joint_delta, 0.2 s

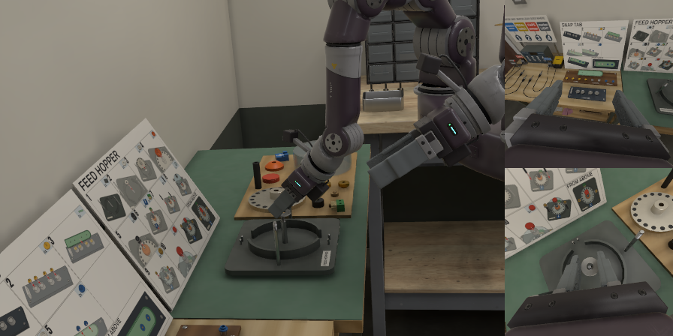R joints -29 38 37 100 -104 42 -7, 453 -134 101, 51 -46 -73, -67 -74 0, 32. L joints 52 -2 29 128 102 52 13, 400 350 338, 85 -15 -50, -29 -93 -23, 94. Torso joints 775. Base. Camera 699 1215 678, -13 -93 -33, -98 18 -10

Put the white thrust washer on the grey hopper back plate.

R499521509480489502515490 B500500500
